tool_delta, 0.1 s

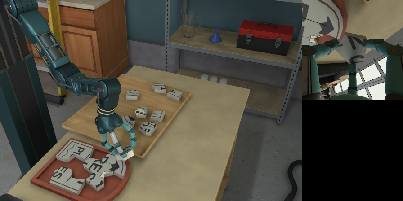R -114 781 770, 42 84 -36, 83 -51 -23, 65, tips 0 -41 152, 35 20 152, -35 20 152. Base. Camera 899, -1 59 81, 100 2 0

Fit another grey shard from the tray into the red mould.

R457449492524509462485t500511498i489491497m511490497 B500500500
